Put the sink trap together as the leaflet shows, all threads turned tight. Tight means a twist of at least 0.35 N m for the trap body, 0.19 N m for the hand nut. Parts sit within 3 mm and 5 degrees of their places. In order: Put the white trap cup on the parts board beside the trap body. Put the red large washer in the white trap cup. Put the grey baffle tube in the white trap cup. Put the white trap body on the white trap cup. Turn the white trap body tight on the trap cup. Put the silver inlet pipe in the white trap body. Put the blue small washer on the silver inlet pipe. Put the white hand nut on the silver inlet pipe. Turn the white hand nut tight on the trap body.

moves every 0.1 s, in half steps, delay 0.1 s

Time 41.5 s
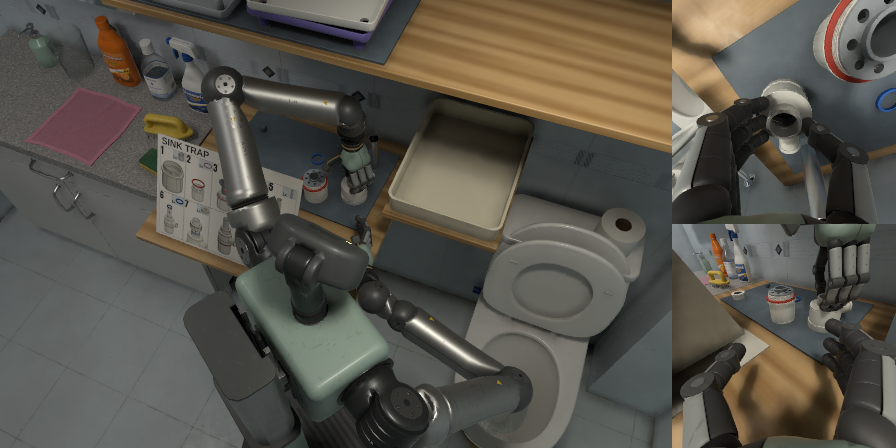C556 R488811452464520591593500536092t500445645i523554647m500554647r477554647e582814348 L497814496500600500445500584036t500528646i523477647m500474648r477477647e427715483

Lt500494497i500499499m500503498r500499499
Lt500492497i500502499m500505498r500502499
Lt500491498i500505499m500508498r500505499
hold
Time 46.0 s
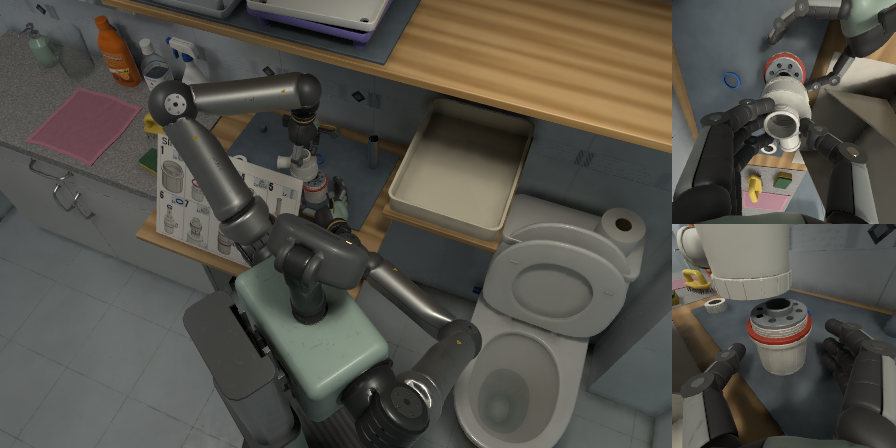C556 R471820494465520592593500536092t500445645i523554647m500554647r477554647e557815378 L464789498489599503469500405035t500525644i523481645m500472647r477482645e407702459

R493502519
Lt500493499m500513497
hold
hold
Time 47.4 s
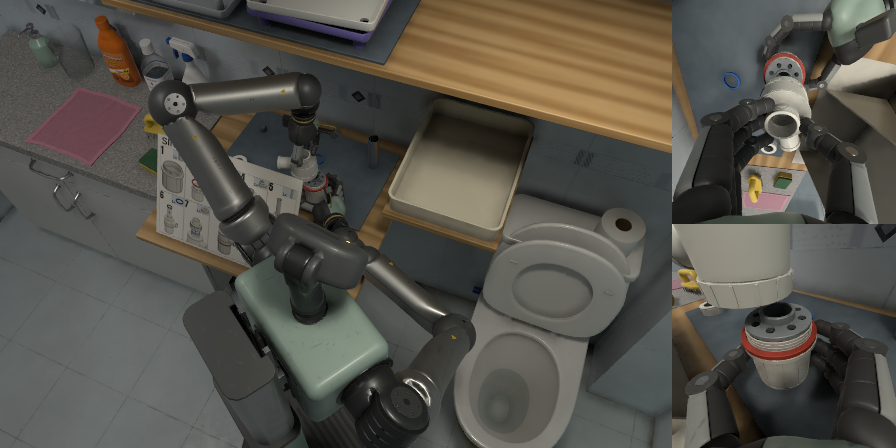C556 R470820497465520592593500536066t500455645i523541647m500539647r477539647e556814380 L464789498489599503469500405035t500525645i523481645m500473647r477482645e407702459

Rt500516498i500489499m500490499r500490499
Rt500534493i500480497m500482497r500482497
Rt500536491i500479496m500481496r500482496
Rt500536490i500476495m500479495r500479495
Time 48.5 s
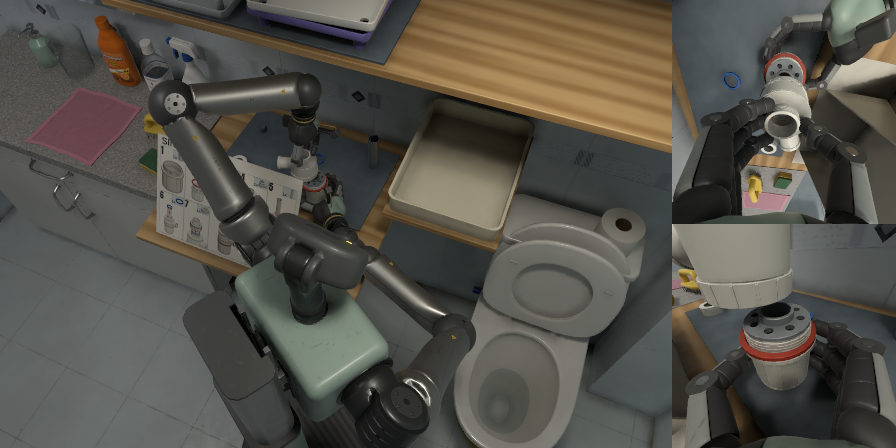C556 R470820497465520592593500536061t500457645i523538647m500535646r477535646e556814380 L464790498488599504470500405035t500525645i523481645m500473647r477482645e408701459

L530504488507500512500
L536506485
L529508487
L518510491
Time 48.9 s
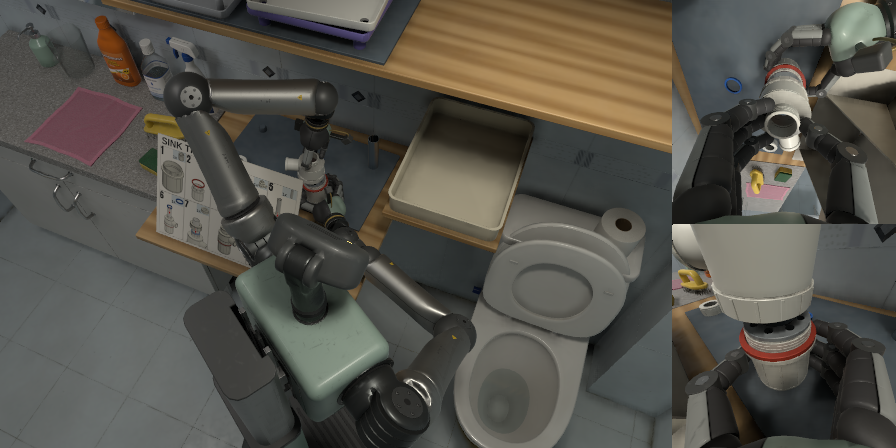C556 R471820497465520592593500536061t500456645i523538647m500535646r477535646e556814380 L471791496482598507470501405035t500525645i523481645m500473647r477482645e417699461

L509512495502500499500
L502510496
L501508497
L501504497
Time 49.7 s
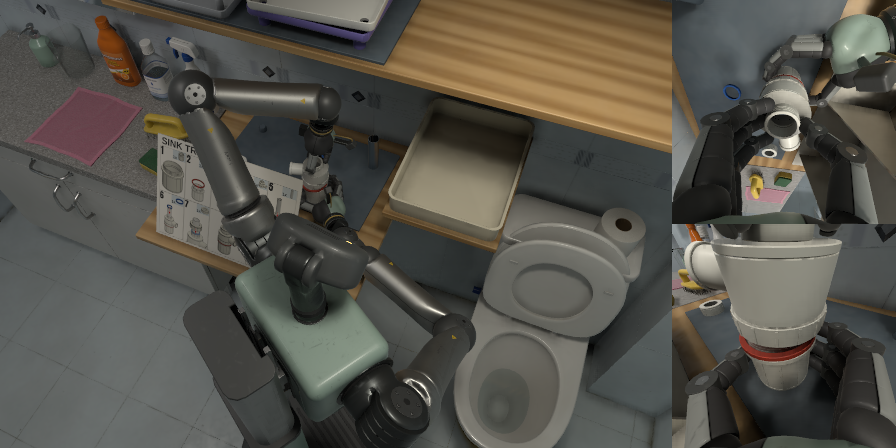C556 R470820497465520592593500536061t500456645i523538647m500535646r477534646e556814380 L471795496483598508470502405035t500525645i523481645m500473647r477482645e417700463

L490498499499500494500
L490498499497500490500
L490500499495500489500
L491502501497500488500
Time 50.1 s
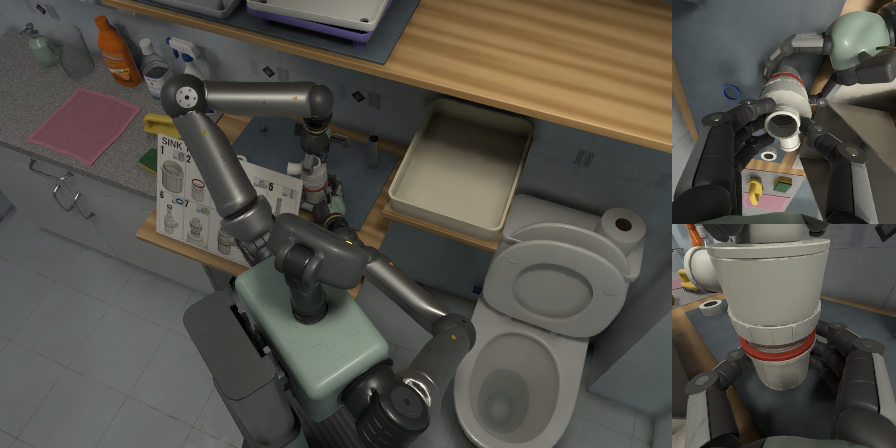C556 R470820497465520592593500536061t500456645i523538647m500535646r477534646e556814380 L470795496489599505470502405035t500525645i523482645m500473647r477483645e411703463

L493502500499500491500
L498500497
L502500496500500500500
hold
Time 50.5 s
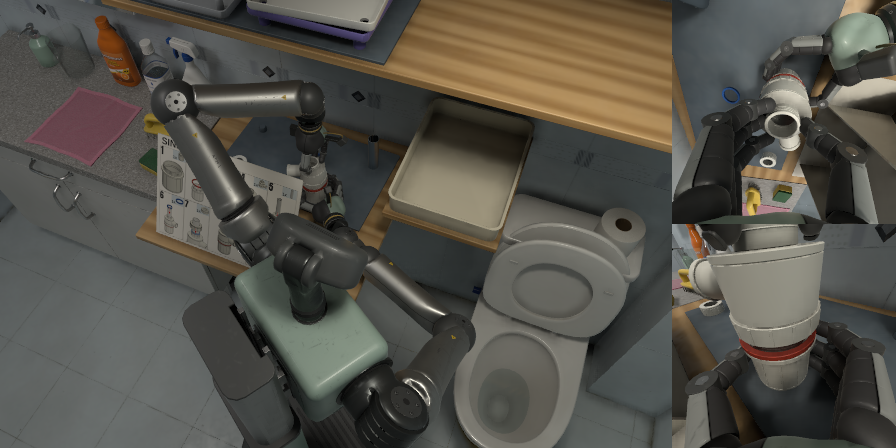C556 R470820497465520592593500536061t500456645i523538647m500535646r477534646e556814380 L469796497493600504470502405035t500525645i523482645m500473647r477483645e407705464

hold
hold
L498498497500546500500
L498498497500590500500
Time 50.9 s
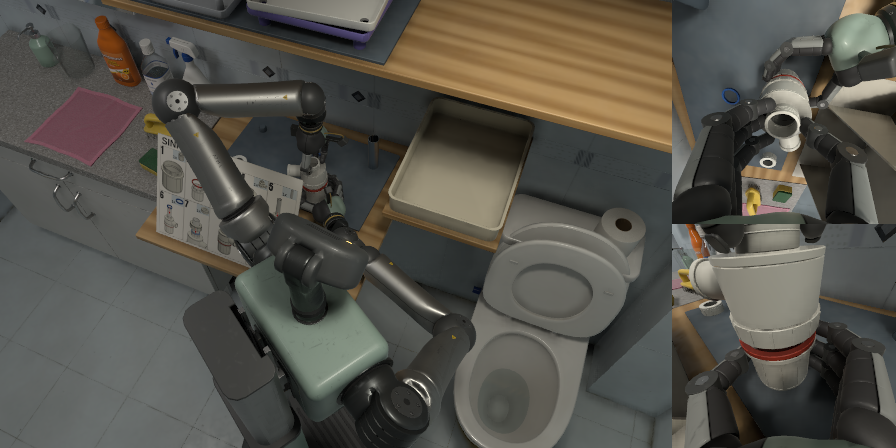C556 R470820497465520592593500536061t500456645i523538647m500535646r477534646e556814380 L469796497494600505458501409035t500525645i523482645m500473647r477483645e407705463

L496498498503608501500e484498482
L496498498503610501500
L498498497500610500500e476516496
L497498499500610500500e472528508
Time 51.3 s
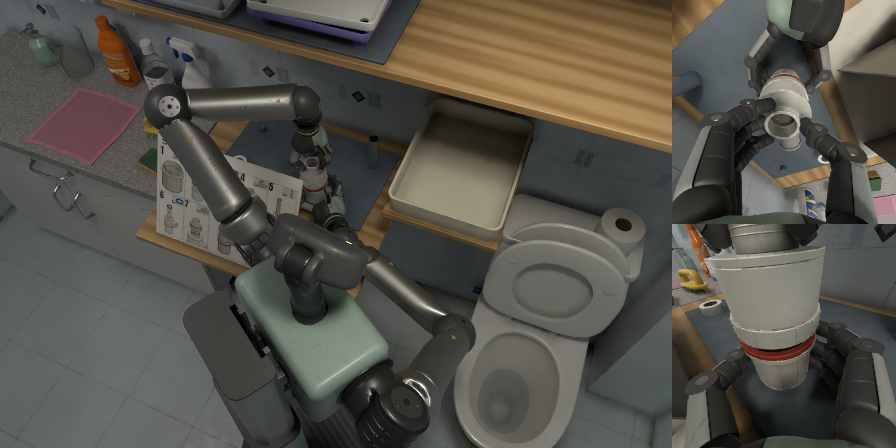C556 R470820496465520592593500535061t500456645i523538647m500535646r477534646e556814380 L469796497499600508405502468035t500525645i523482645m500473647r477483645e402707460

L498498501502610499500
L497498499503610501500
L499498498501610502500
L501498497501610502500
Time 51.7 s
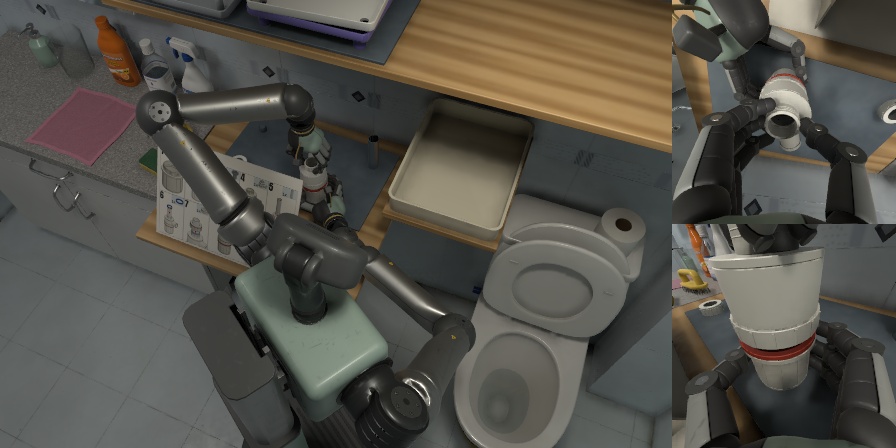C556 R470820497465520592593500535061t500456645i523538647m500535646r477534646e556814380 L469796497505600506412502548035t500525645i523482645m500473647r477483645e398709460

L500498500502608499500
L500498500502608499500e496514512
L500498500501612502500
L502498499501610502500
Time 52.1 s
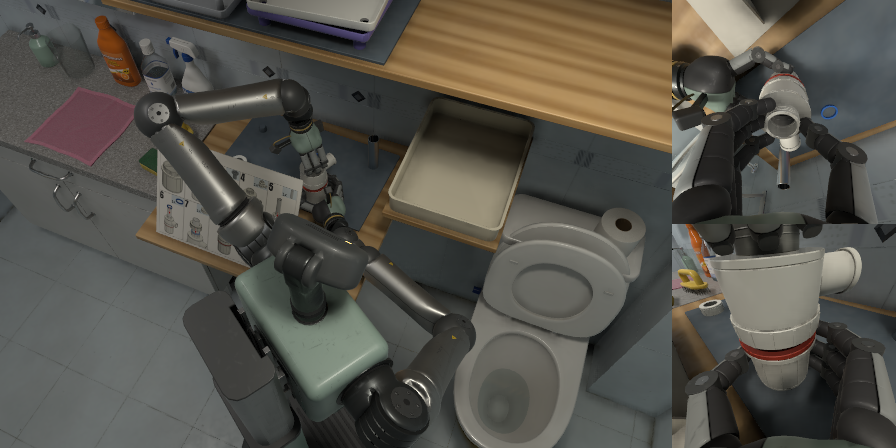C556 R470820497465520592594500535061t500456645i523538647m500535646r477534646e556814380 L469796497508600500474502597035t500525645i523482645m500473647r477483645e398711461

L501498497501612502500
L502498496502610499500e516496511
L501498497502608499500e516502518
L501498497500610500500
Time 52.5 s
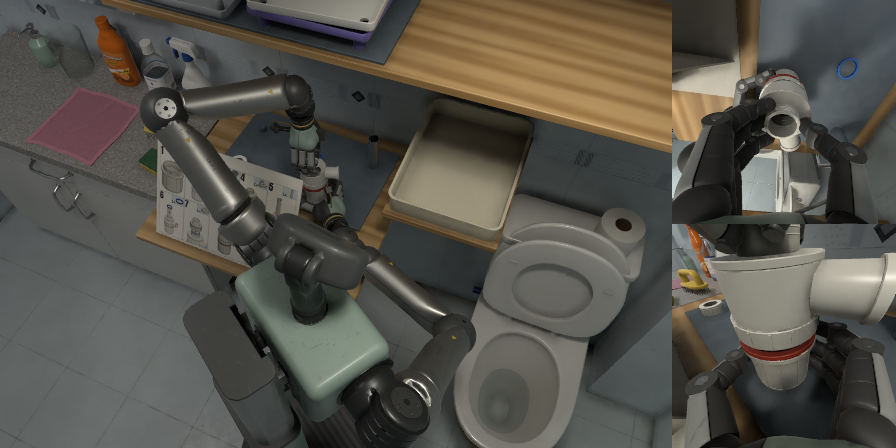C556 R470820497465520592594500535061t500456645i523538647m500535646r477534646e556814380 L470796497506600494552502585035t500525645i523482645m500473647r477483645e401709462

L502498496501612502500e530482507
L502498496503612501500e524494513
L500498496500610500500
L500498496500608500500e525484503
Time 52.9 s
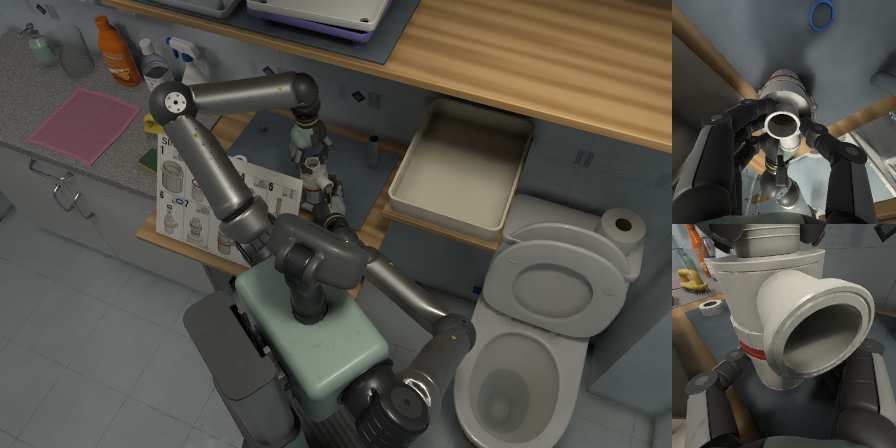C556 R470820497465520592593500535061t500456645i523538647m500535646r477534646e556814380 L470796497500600491598502519035t500525645i523482645m500473647r477483645e407706463

L500498496503610501500e520494509
L500498496503612501500
L500498496500610500500e518488499
L499498494500610500500e509500506
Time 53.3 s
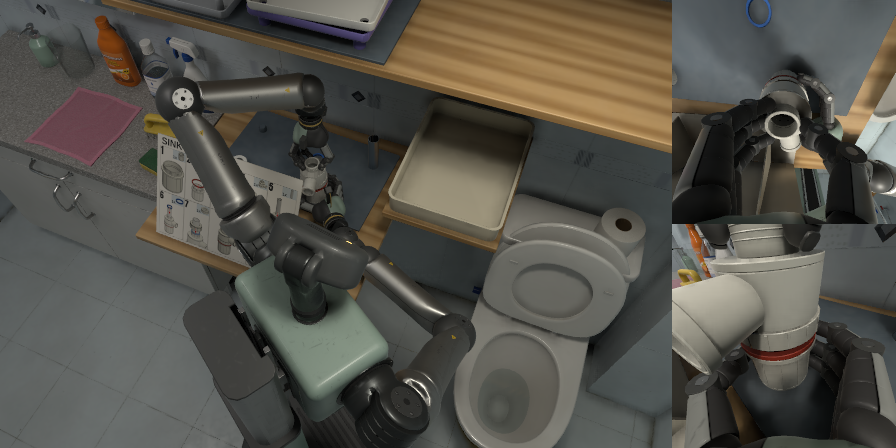C556 R470820497465520592593500535061t500456645i523538647m500535646r477534646e556814380 L470796497494600495581502442035t500525645i523482645m500473647r477483645e410703463

L499498494500612500500
L498498497501604502500
L498498497501564502500
L500498496502524499500
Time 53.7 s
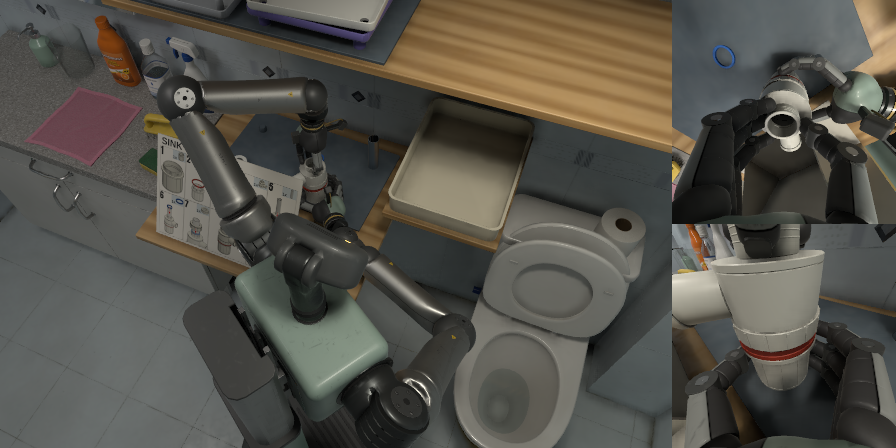C556 R470820497465520592593500535061t500456645i523538647m500535646r477534646e555814380 L470796497491600499526502403035t500525645i523482645m500473647r477483645e411702462

hold
hold
L499498498t500493499m500510498
Lt500498499m500503499
Lt500501500m500499500
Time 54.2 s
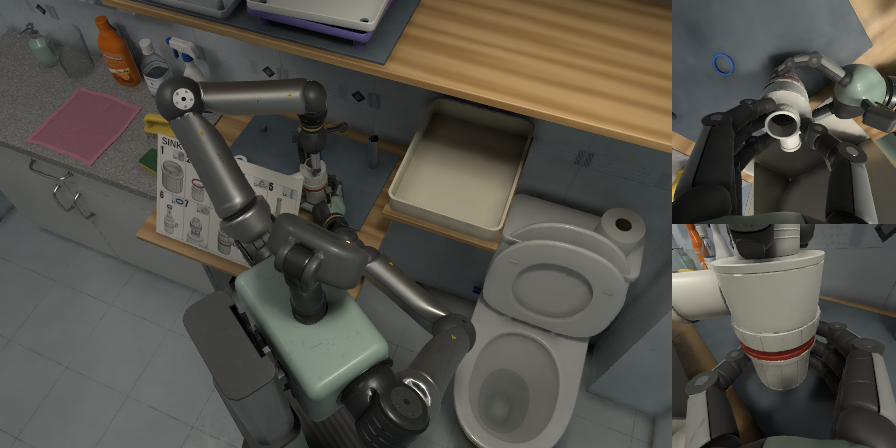C556 R470820497465520592593500536061t500456645i523538647m500535646r477534646e555814380 L470796497492600500524502403035t500526645i523482645m500473647r477483645e410702462

L499498498500494500500i500499500r500499500
L499498498500456500500t500501500i500498500m500499500r500498500
L501498497499416498500t500501500m500499500
L502498499501396497500t500503500i500496500m500497500r500496500
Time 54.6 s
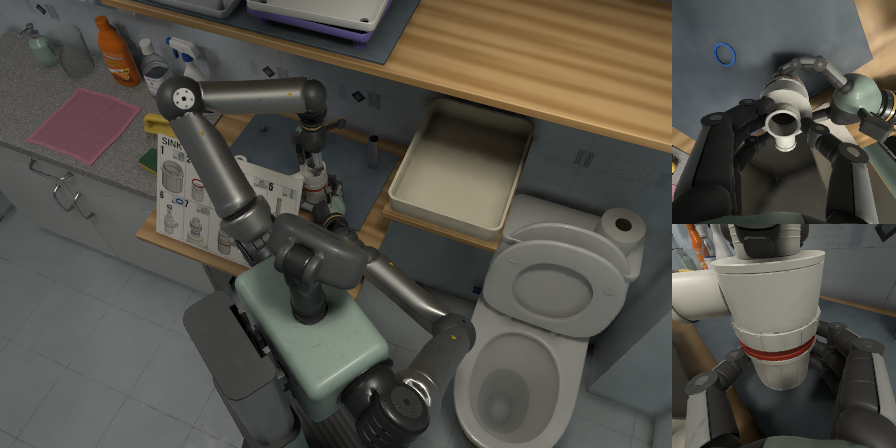C556 R470820497465520592593500536061t500456645i523538647m500535646r477534646e556814380 L470796497493600497554501416039t500528645i523480645m500471647r477481645e410704464

L499498498502392499500t500507500i500490501m500493500r500490501
L499498498502390499500t500508500i500488501m500492500r500487501
L499498498500392500500t500506500i500489501m500495500r500488501e488508500
L499498498500392500500m500499500
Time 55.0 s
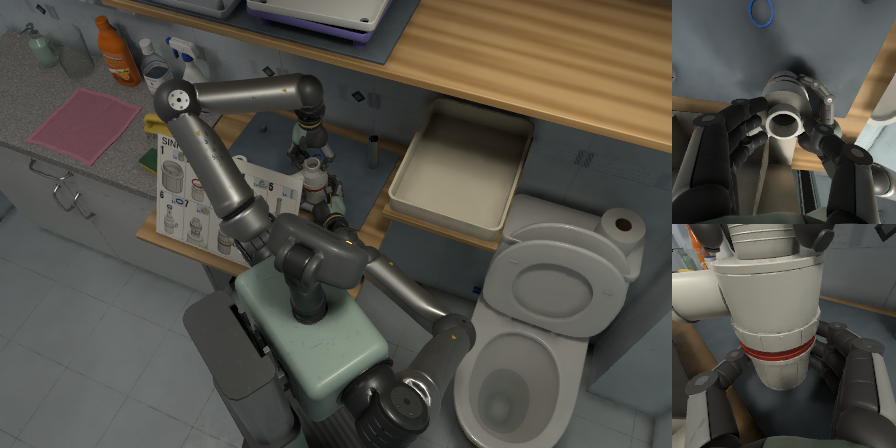C556 R470820497465520592593500536061t500456645i523538647m500535646r477534646e556814380 L470797497497600494598502481052t500534645i523470646m500464647r477470646e406708466

L499498498502390499500m500501500
L499498498502390499500m500502500e482510497
L496498498500392500500e490496487
L498496497501392502500
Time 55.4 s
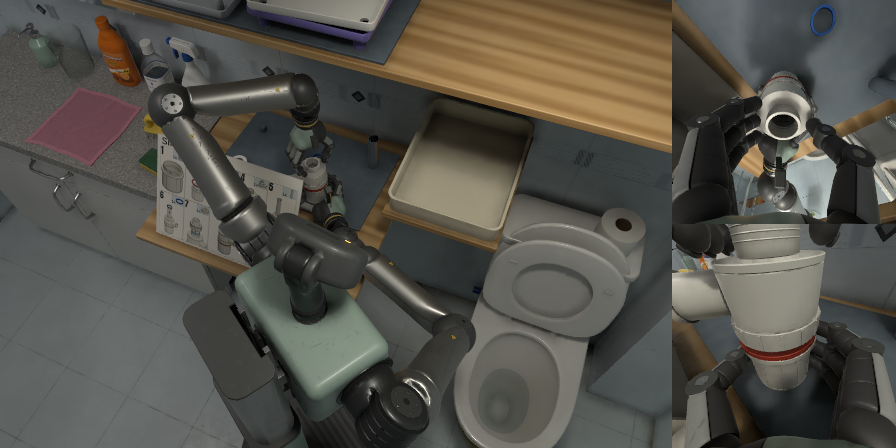C556 R470820497465520592593500536061t500456645i523538647m500535646r477534646e556814380 L469796497502600495581502559052t500535645i523467646m500465647r477467646e403709464

L501498497501392502500
L499498498501390502500e493500492
L498498497500392500500e497492488
L497498495501390502500
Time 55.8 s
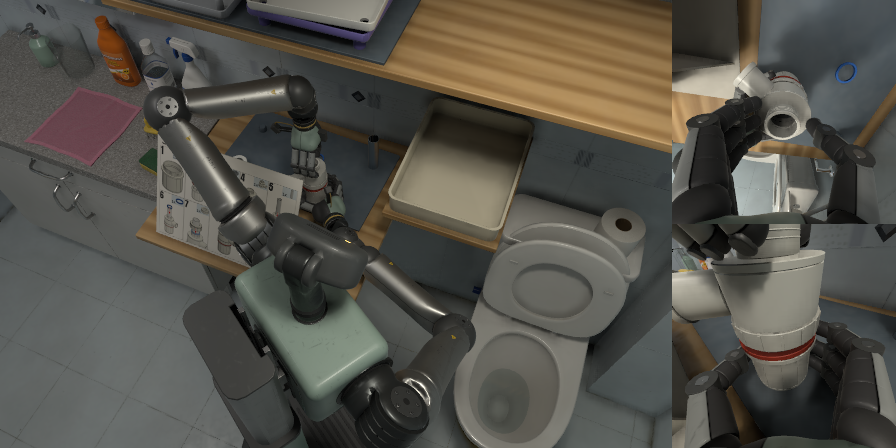C556 R470820497465520592593500536061t500456645i523538647m500535646r477534646e556814380 L469796497504600498514501599052t500535645i523467646m500466647r477467646e401710463

L498498497500390500500
L499498498498390501500e500504504
L498498497498390501500e511484491
L500498496498390501500
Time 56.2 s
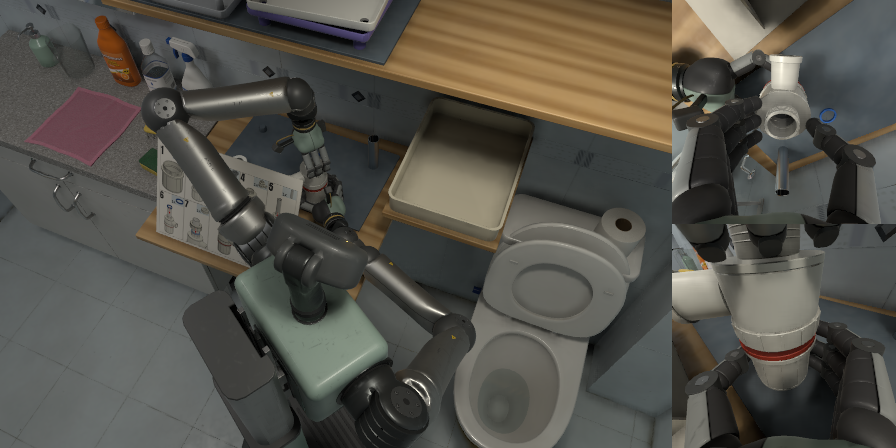C556 R470820497465520592593500536061t500456645i523538647m500535646r477534646e556814380 L469796498503600501437501577052t500535645i523467646m500466647r477467646e400710463

L499498494498392501500
L500498496498390501500e505506511
L500498496498390501500e511490498
L500498496497392499500e512484493
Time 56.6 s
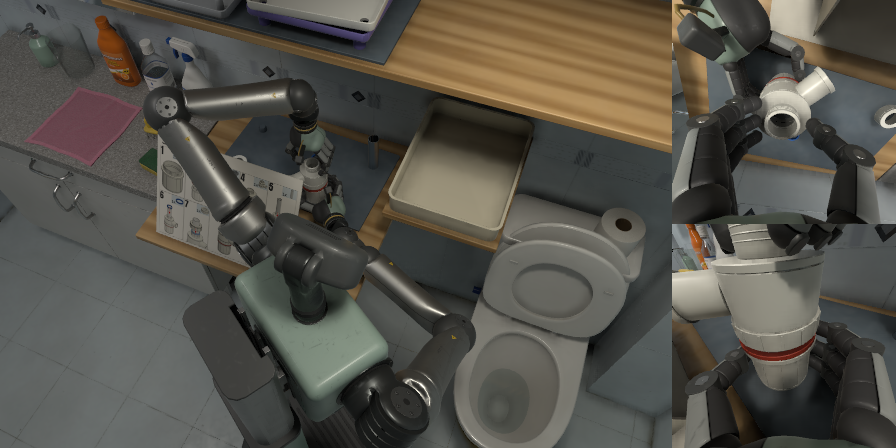C556 R470820497465520591593500536061t500456645i523538647m500535646r477534646e556814380 L469796497501600501400500507052t500535645i523467646m500466647r477467646e401710464

L500498496497390499500
L500498496497390499500
L501498497499392498500e497512511
L501498497499392498500e505492492
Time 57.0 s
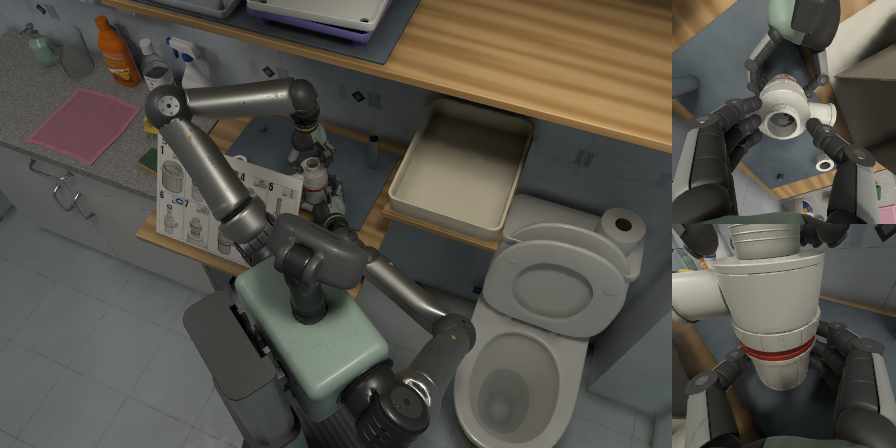C556 R470820497465520592593500536061t500456645i523538647m500535646r477534646e556814380 L469796497500600500427500432052t500535645i523467646m500466647r477467646e402710465

L500498496499398498500e506488491
L501498495499436498500
L501498497
L499498498500496500500
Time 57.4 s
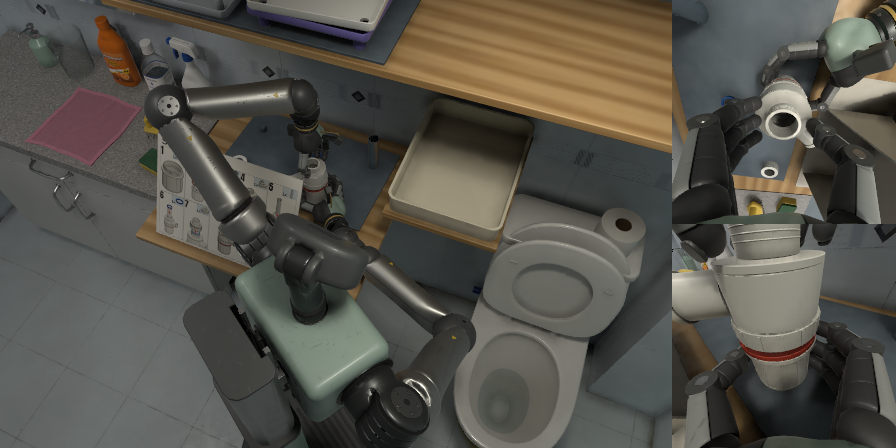C556 R470820497465520592593500536061t500456645i523538647m500535646r477534646e556814380 L469797497501600500467500406052t500535645i523467646m500466647r477467646e402709464

hold
hold
Lt500498500i500501501m500502500r500501501
L498498497500502500500t500495500i500505501m500506500r500505501
Lt500491500i500508500m500509500r500508500
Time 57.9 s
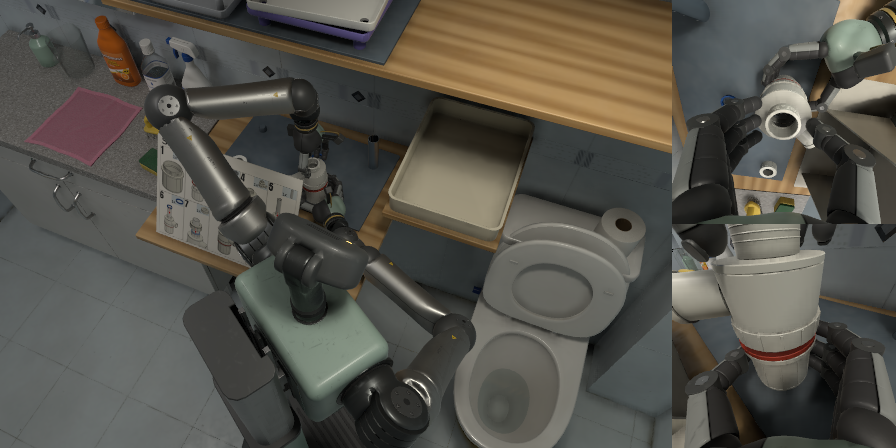C556 R470820497465520592593500536061t500456645i523538647m500535646r477534646e556814380 L469796497501600500467500405051t500535645i523467647m500466647r477467647e402709463

L501498497500508500500t500489500i500511500m500511500r500511500
L501498497502546499500t500488500i500512500m500512500r500512500
L499498498503586501500t500488500i500512500m500499500r500512500
L496498498501606502500t500497498i500499499m500503498r500500499
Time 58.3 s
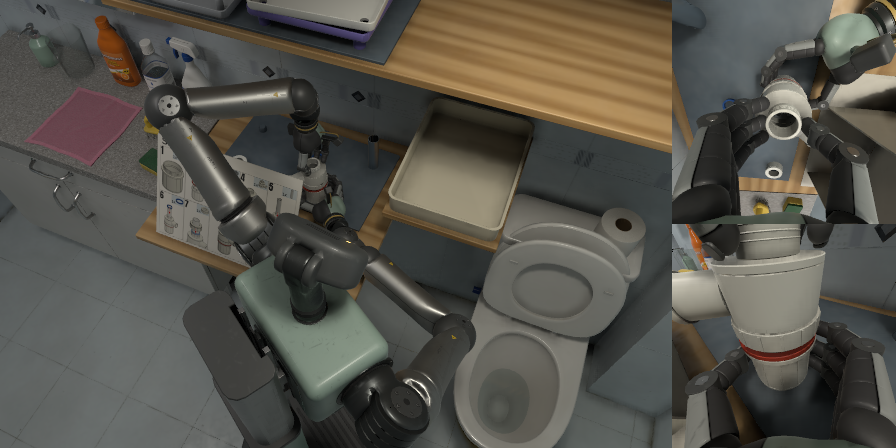C556 R471820497465520592593500536061t500456645i523538647m500535646r477534646e556814380 L469796497501600500446501416036t500527646i523479647m500473648r477478647e402708463

L499500498500608500500t500494497i500498499m500507497r500498499
L500500500500608500500t500492496i500499498m500512496r500498498e502502503
L499498498502608499500t500492497m500511498
L499498498502608499500t500490497i500503499m500512498r500503499
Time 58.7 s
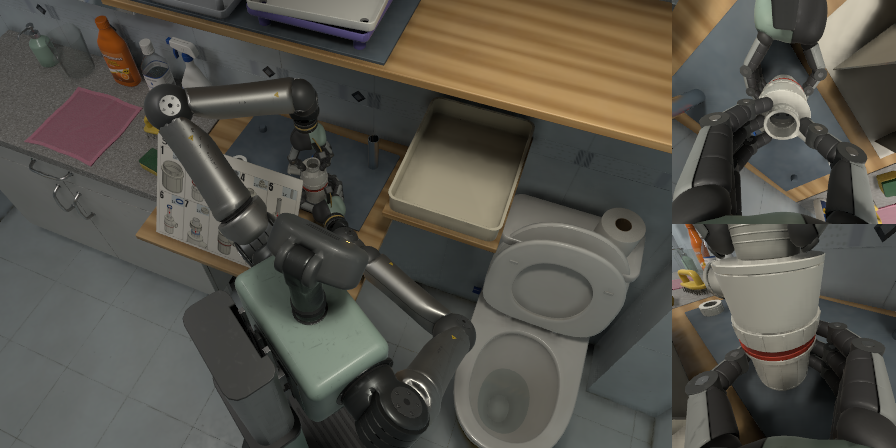C556 R470820497465520592594501535061t500456645i523538647m500535646r477534646e556814380 L469797497500600499402500480035t500525645i523479646m500472647r477479646e403707462

L501496497501608502500
L501498497501610502500e507500508
L502498499501610502500t500491498m500513497e498512515
L500498500502610499500
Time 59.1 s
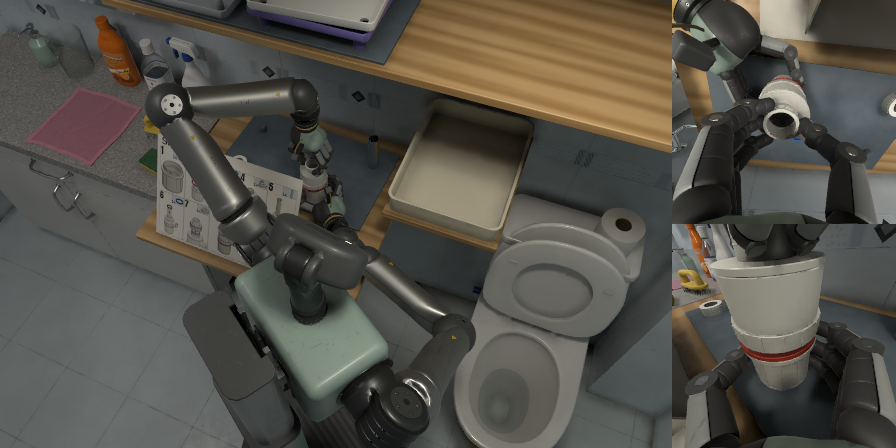C556 R471820496465520592593501536061t500456645i523538647m500535646r477534646e556814380 L469797497500600499418501558035t500524644i523481645m500471647r477482645e404707462

L499498498500608500500
L501498497501608502500e507496503
L502498496503606501500e502506511
L501498497502608499500
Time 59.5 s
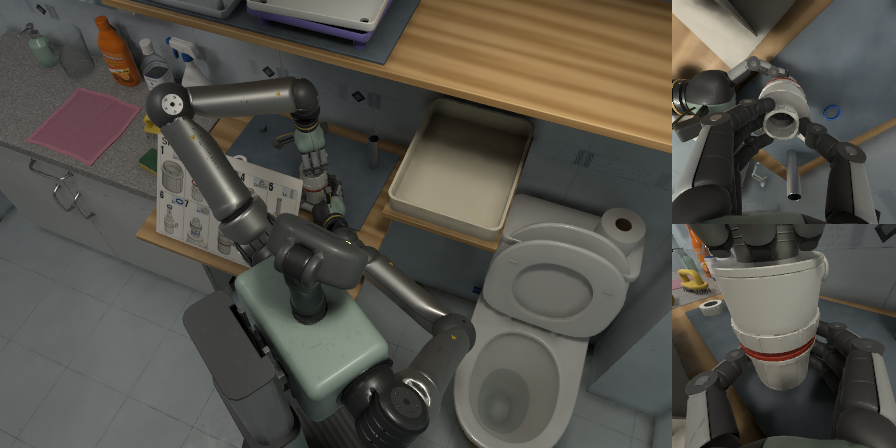C556 R470820496465520592593500536061t500456645i523538647m500535646r477534646e556814380 L469797497500600499485501599035t500524645i523481645m500471647r477482645e404707463

L501498497501610502500
L500498496501608502500e504500502
L501498495502608499500e495514510
L500498496502608499500
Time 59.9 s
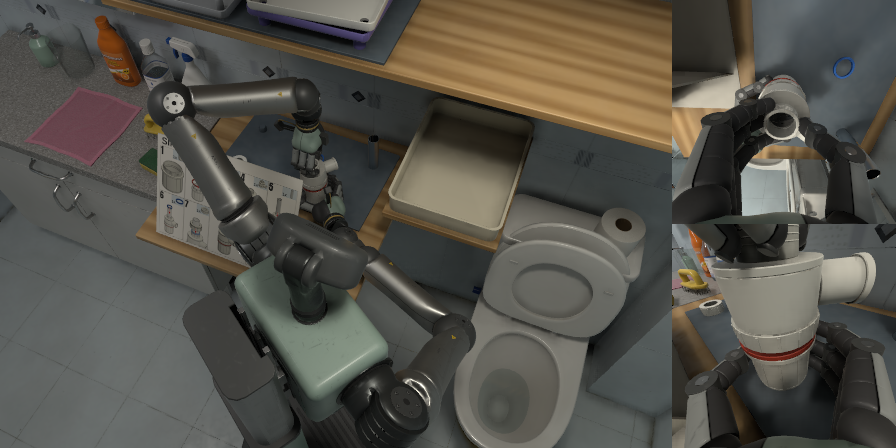C556 R470820496465520592593500536061t500456645i523538647m500535646r477534646e556814380 L470797497499600500561501579035t500524645i523481645m500472647r477482645e404707463

L498498497503608501500
L500498496501610502500e501500502
L500498496501610502500e495512510
L498498497500610500500
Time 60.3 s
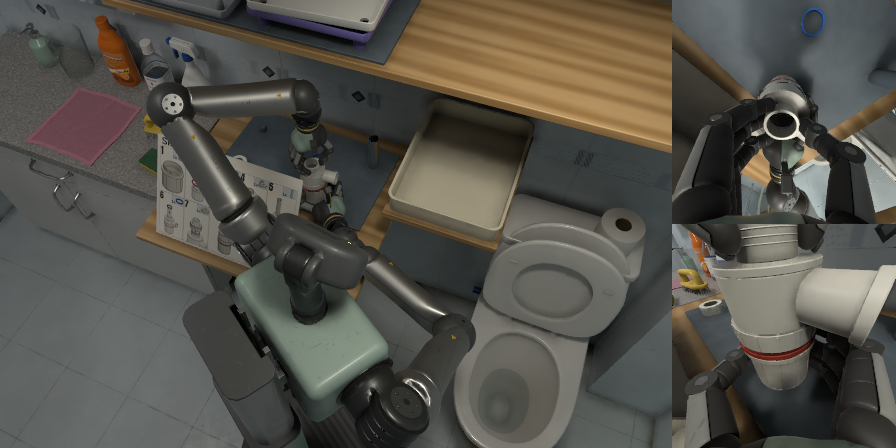C556 R470820496465520592593500535061t500456645i523538647m500534646r477534646e556814380 L470797497499600500599501510035t500525645i523482645m500472647r477482645e404707463

L498498497500610500500
L498498497502610499500e501494495
L498498497502610499500e494510509
L498500497500610500500
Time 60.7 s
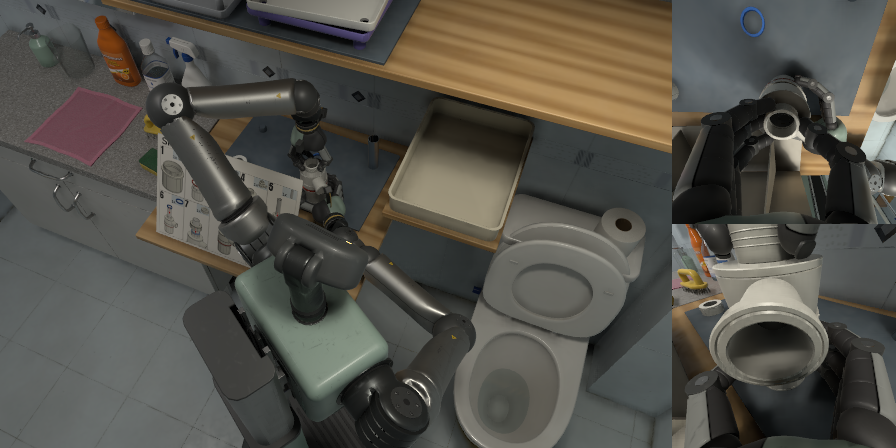C556 R471820497465520592593500535061t500456645i523538647m500534646r477534646e555814380 L470797497500600500576500435035t500524645i523482645m500472647r477482645e403707462

L498498497501600502500
L500498496503564501500
L501498497502524499500
hold
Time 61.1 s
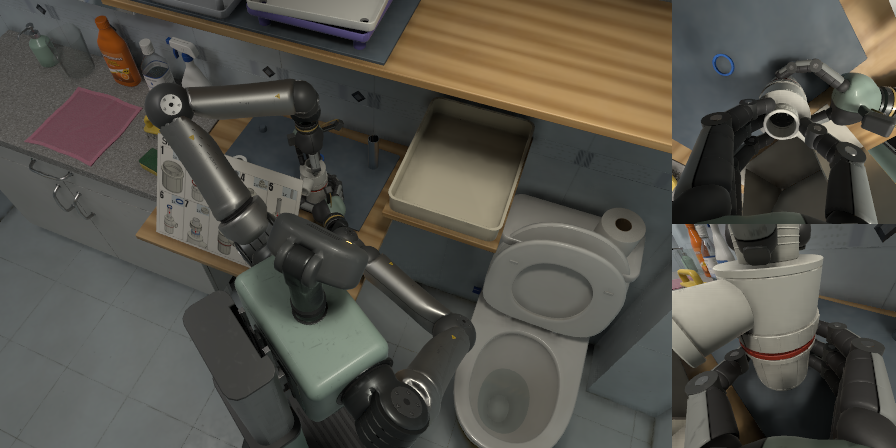C556 R471820497465520592594500535061t500456645i523538647m500534646r477534646e556814380 L470797496500600501527501404035t500524645i523482645m500472647r477482645e403706461

hold
L499498498500500500500t500493498m500510498
Lt500498499m500503499
Lt500501500i500499500m500499500
L499498498500494500500r500499500
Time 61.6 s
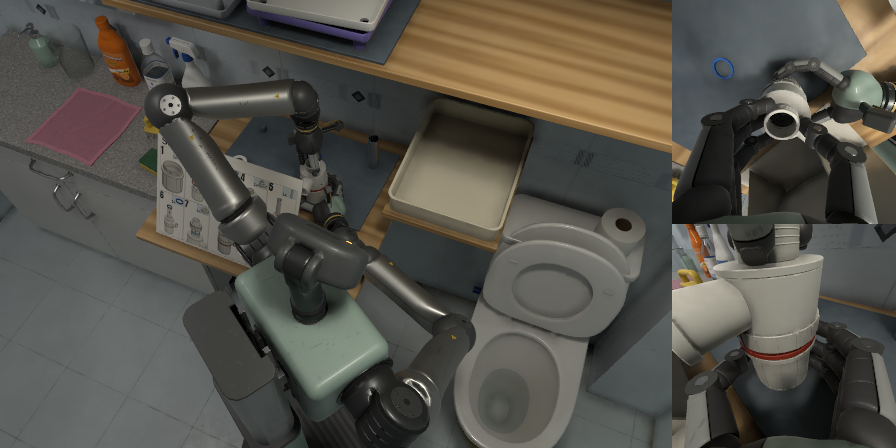C556 R471820497465520592594501535061t500456645i523538647m500535646r477534646e556814380 L469797497500600500527500404037t500526645i523482645m500471647r477482645e403706461

L501498497500456500500i500498500m500499500r500498500
L501498497500416500500t500501500i500498500m500499500
Rt500528495i500481495r500485497 L501498497500396500500t500503500i500496500m500497500r500496500
L502498499499392498500t500507500i500491501m500494500r500491501
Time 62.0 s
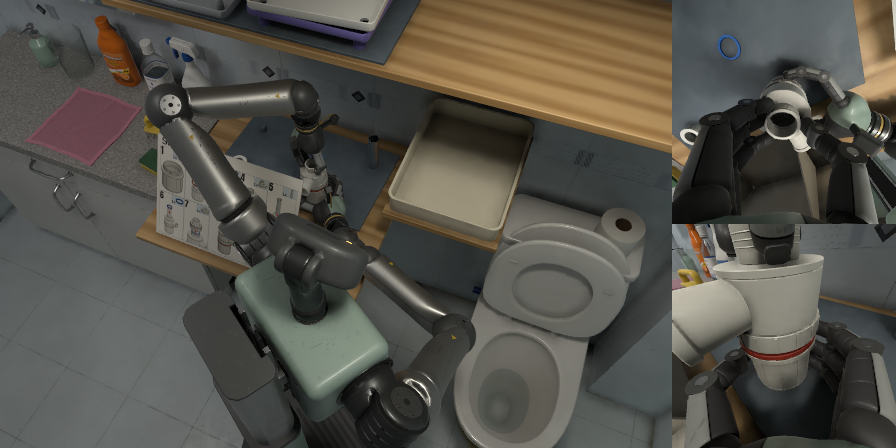C556 R470820497465520592593500536061t500456645i523538647m500535646r477534646e556814380 L470797497500600501571501429040t500528645i523479645m500470647r477480645e403708463

L499498498499390498500t500510499i500488501m500492499r500488501
L499498498500392500500t500507499m500495499r500489501e505500504
L501498497500392500500t500504500i500493501m500498500e510490497
L501498497500392500500m500501500
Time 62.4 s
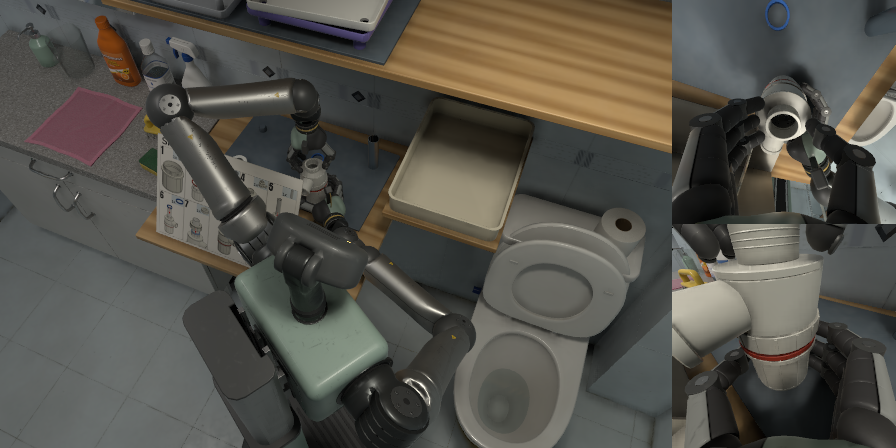C556 R470820497465520591593500536061t500456645i523538646m500534646r477534646e556814380 L470797497500600501600500503054t500535645i523468646m500464646r477468646e403709464

L499498498500390500500m500502500
L497498499499392498500e501506506
Rt500529495i500481496 L499498498499392498500m500502500e508490493
L499498498500392500500
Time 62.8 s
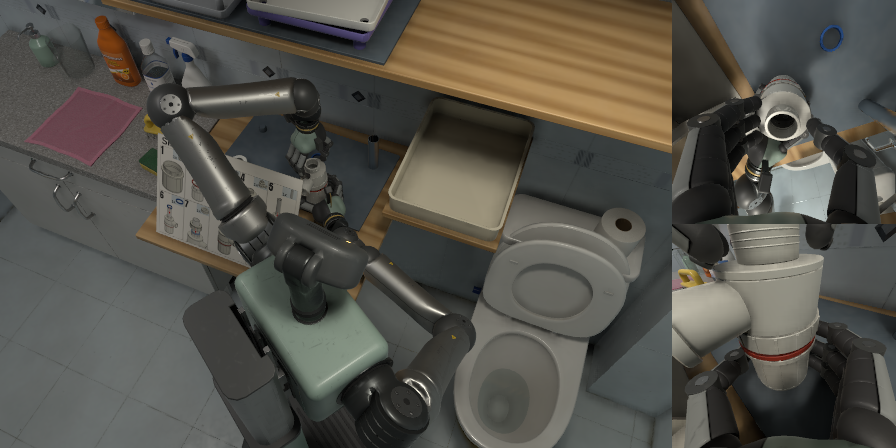C556 R470820497465520591593500536061t500456645i523538646m500534646r477534646e556814380 L470797497500600500567500574053t500536645i523467647m500465647r477467646e403709464

L498498497498390501500
L498498497499390498500e496512509
L499498498499392498500e503492493
L498498497500390500500
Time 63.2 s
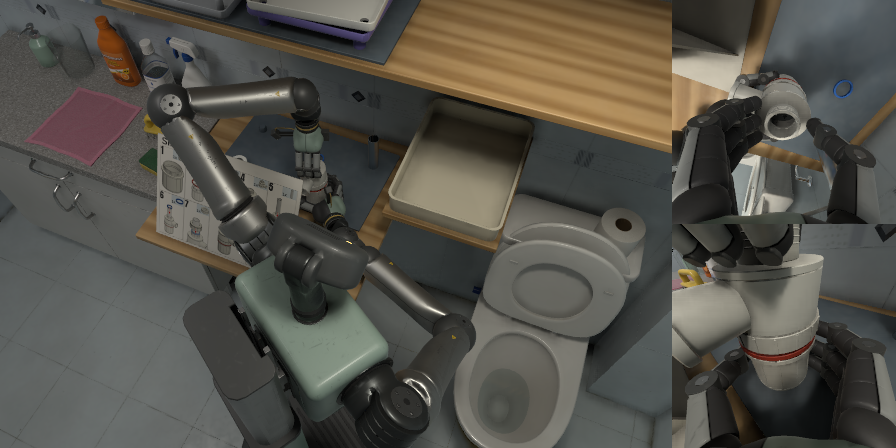C556 R470820497465520591593500536061t500456645i523537646m500534646r477534646e556814380 L469797497500600499491501600052t500536645i523467647m500466647r477467646e403709464

L498498497500392500500e499504503
L498498497500392500500
L498498497499392498500e501498497
L500498496499390498500e503492493
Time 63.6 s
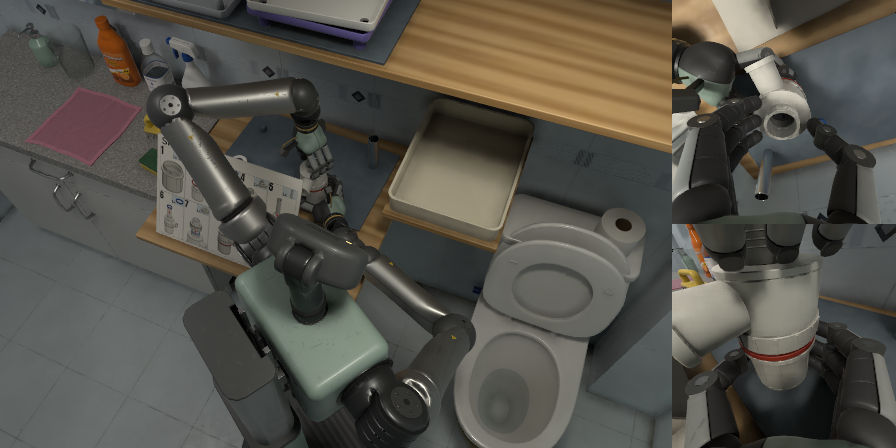C556 R470820497465520591593500536061t500456645i523537646m500534646r477534646e556814380 L469797497500600499422500562052t500536645i523467647m500466647r477467646e402710464

L499498494500390500500
L500498496500390500500
L499498498499392498500e497508507
L500498496499392498500e504490491
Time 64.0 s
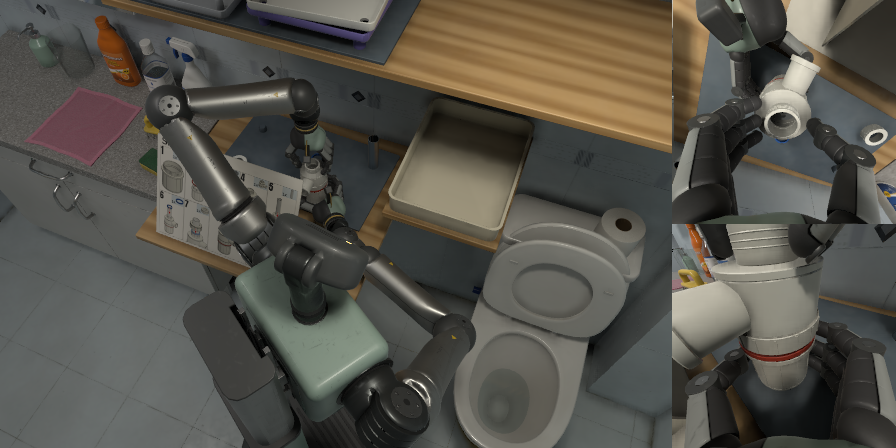C556 R470820497465520592593500536061t500456645i523537646m500534646r477534646e556814380 L469797497500600500401500486052t500536645i523467647m500466647r477467646e402711465

L500496496500392500500
L501498495500392500500e499506505
L501498497499390498500
L500498496499398498500
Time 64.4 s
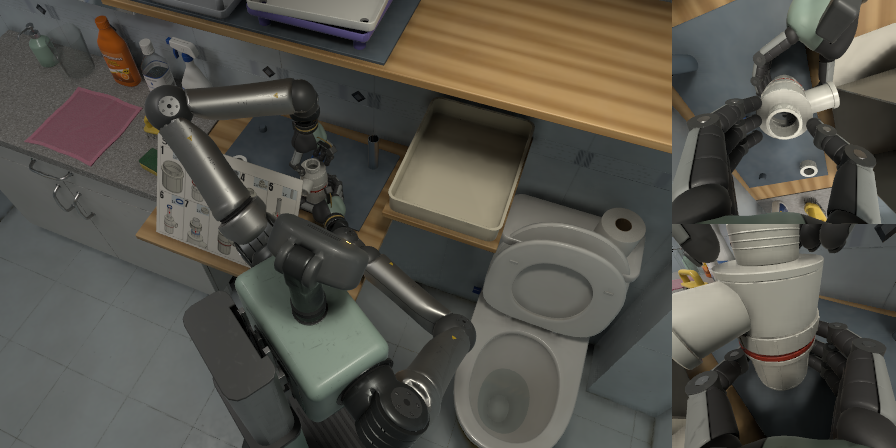C556 R470820497465520592593500536061t500456645i523537646m500534646r477534646e556814380 L469797497501600500442500419052t500536645i523467647m500466647r477467646e402711465

L500498496500436500500
L500498496500478500500
L501498497500496500500
hold
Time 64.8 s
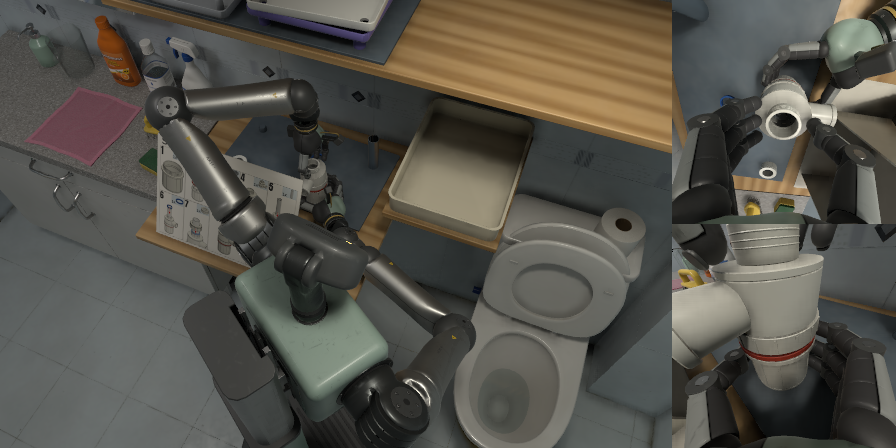C556 R470820497465520592593500536061t500456645i523537646m500534646r477534646e556814380 L469797497501600500468500405052t500536645i523467647m500466647r477467646e401712466

Lt500498500i500502500m500502500r500501501
Lt500495500i500505500m500505500r500505501
Lt500491500i500509500m500509500r500508500
L498498497500502500500t500489500i500511500m500511500r500511500
L498498497500510500500t500487500i500512500m500512500r500512500
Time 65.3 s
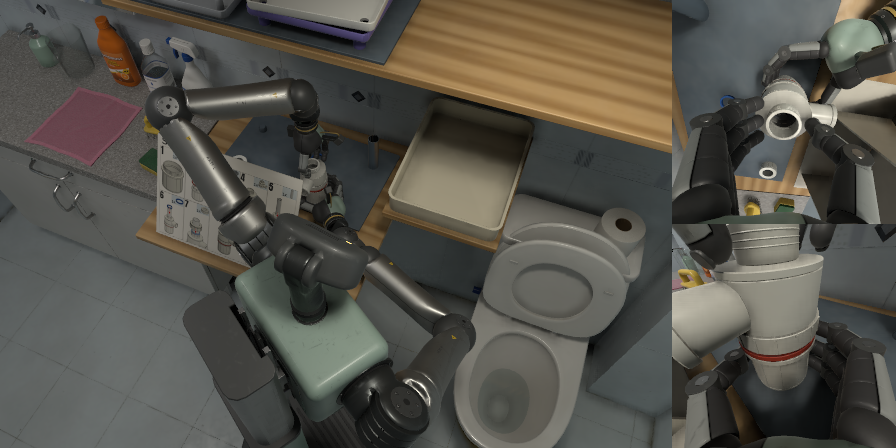C556 R470820497465520592593500536061t500456645i523537646m500534646r477534646e556814380 L469797497501600500467500405042t500531645i523472647m500472647r477472647e401712466

L499498498500546500500i500512500m500500499r500512500
L499498498500584500500t500497499i500499500m500503499r500499500
L499500498503604501500t500494497i500498499m500507498r500498499e508484490
L499500498503608501500t500491496i500499498m500511497r500498498
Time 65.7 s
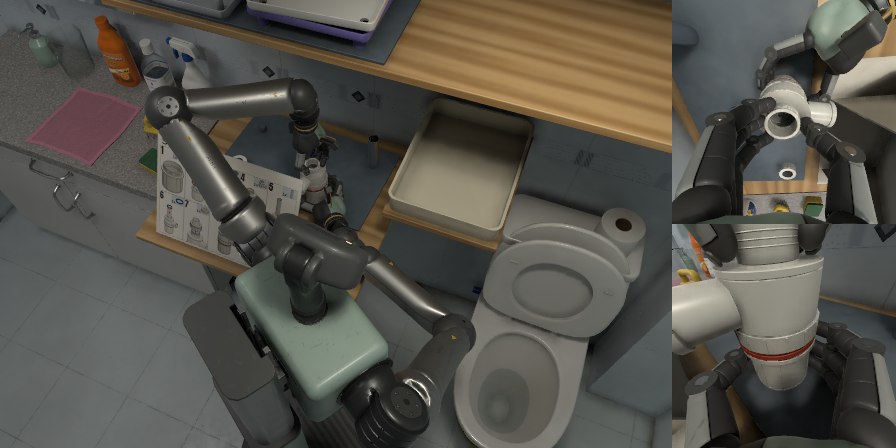C556 R471820497465520592594501535061t500456645i523537646m500534646r477534646e556814380 L469797497501600499431500428037t500526646i523481647m500471647r477481647e402710464

L501498497500608500500m500510498
L499498498500608500500t500489497i500504499m500512498r500504499
L500498500502610499500r500503500e512482488
L499498498503608501500m500513497e506494499
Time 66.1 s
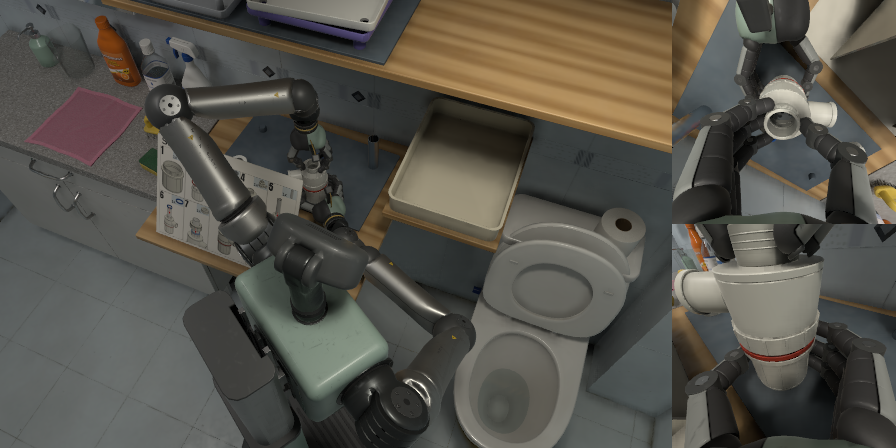C556 R471820497465520592594501535061t500456645i523537646m500534646r477534646e556814380 L469797497500600499400500500036t500525645i523481645m500472647r477481645e403707462

L501498497501610502500e502508511
L502498499501608502500
L500498500501608502500
L501498497500608500500e505498504
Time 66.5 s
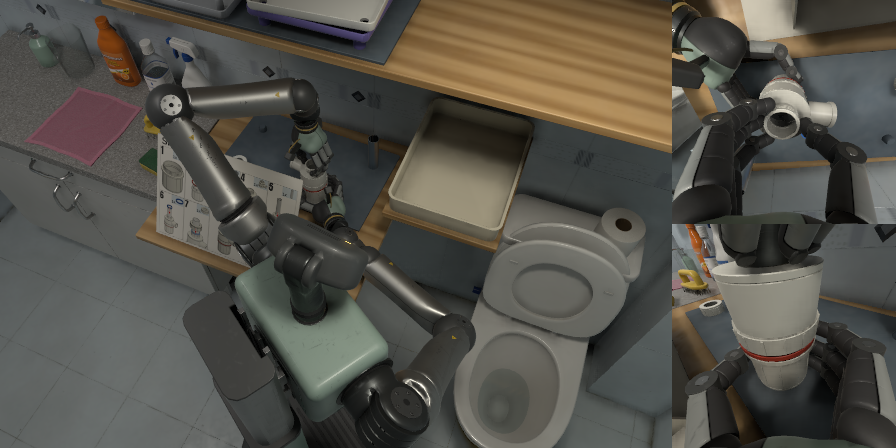C556 R470820497465520592593501536061t500456645i523537646m500534646r477534646e556814380 L469797497500600499431500572036t500525645i523481645m500472647r477483645e404707462

L501498497500610500500e499508510
L499498498503608501500
L501498497503608501500
L501498495503608501500e503500505
